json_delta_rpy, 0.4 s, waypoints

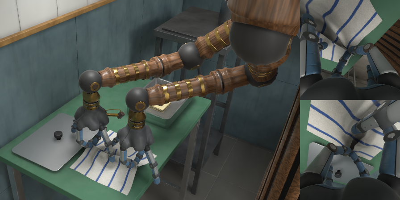R 623 116 39, -1 0 -100, 24 97 0, 1, tips 0 -9 173, 115 0 177, 0 11 170, -119 0 176. L 429 121 42, 0 0 -100, -24 -97 0, 1, tips 0 12 175, 129 0 171, 0 -9 173, -115 0 177. Base. Camera -17 930 926, 37 -75 -54, -87 -49 7

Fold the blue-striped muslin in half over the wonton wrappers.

{"right": {"position": {"x": 0.7, "y": -0.6, "z": 48.7}, "rotation": {"roll": 0.0, "pitch": 0.4, "yaw": 0.0}, "thumb": {"thumb_x": 0.0, "thumb_y": 4.0, "thumb_z": -0.6}, "index": {"index_x": -0.2, "index_y": -0.1, "index_z": 0.1}, "middle": {"middle_x": 0.0, "middle_y": -4.7, "middle_z": -0.8}, "ring": {"ring_x": 3.8, "ring_y": 0.0, "ring_z": 1.3}}, "left": {"position": {"x": -0.1, "y": -0.7, "z": 47.7}, "rotation": {"roll": 0.0, "pitch": 0.1, "yaw": 0.1}, "grip": 0.00, "thumb": {"thumb_x": 0.0, "thumb_y": -6.1, "thumb_z": -2.9}, "index": {"index_x": 0.2, "index_y": 0.0, "index_z": -0.6}, "middle": {"middle_x": 0.0, "middle_y": 7.5, "middle_z": -4.6}, "ring": {"ring_x": -0.4, "ring_y": 0.0, "ring_z": -0.2}}}
